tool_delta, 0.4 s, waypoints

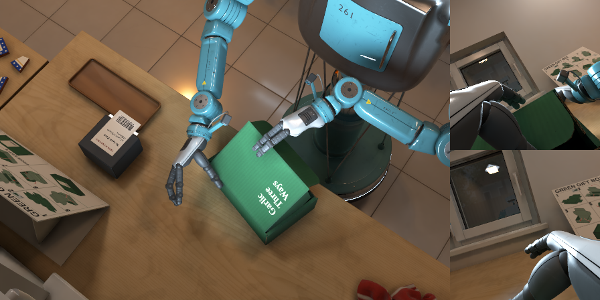R -95 1297 484, 33 41 -85, -85 -27 -46, 96, tips 15 -11 123, 21 106 124, 4 106 126. L 80 1241 588, -63 73 -27, 52 65 56, 96, tips 15 10 123, 21 -104 125, 4 -105 125. Base. Camera 1382, -2 91 42, 100 2 0

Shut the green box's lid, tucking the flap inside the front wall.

R500499500t501496499i500500499m500500500 L506494477493499500500t500497501i500500500m500500500 B500500500
